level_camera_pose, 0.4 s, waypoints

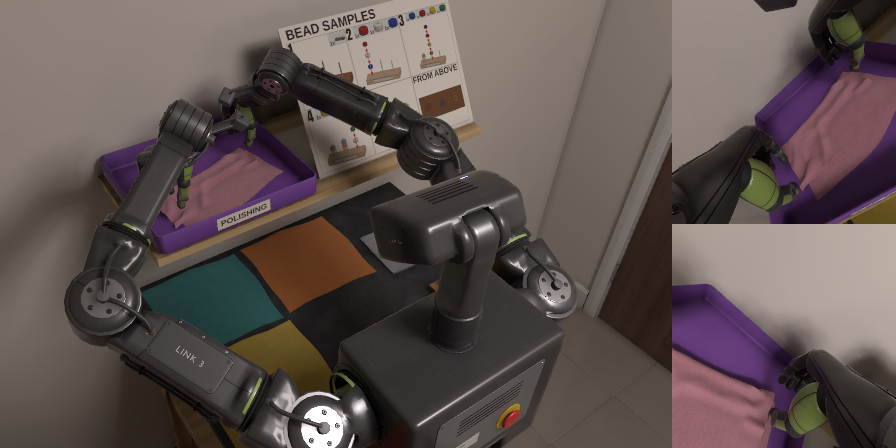R -182 714 1115, -6 100 7, -66 -10 74, 35, tips 15 22 125, 21 72 126, 4 72 125, -12 72 122, -27 74 109. L -275 712 910, -6 100 -5, 58 0 -81, 17, tips 15 -24 124, 15 -69 125, 7 -44 75, -10 -40 66, -21 -39 60. Base. Camera 1119, 1 65 76, 100 -2 0
R455679529494600507434490574035t500500500i500500500m500500500r500500500l500500500 L431678478494600495558500419017t500500500i500500500m500500500r500500500l500500500 B500500500

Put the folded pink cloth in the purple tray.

R455679529494600506434491574036t500499500i500500499m500501500 L431677478494600496558500418017l501500499
